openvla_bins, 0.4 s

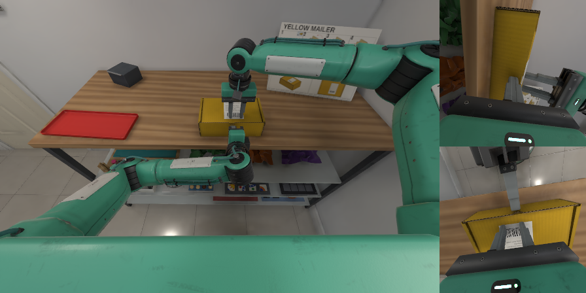R 62 -121 600, 0 61 79, -100 2 -1, 30. L 49 -65 596, -2 -60 80, 0 -80 -60, 0. Base. Head 0 52. Camera 1354, 0 -61 -79

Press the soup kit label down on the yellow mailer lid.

149 106 103 128 128 127 114 83 117 88 128 128 128 0 128 128 128 128 128
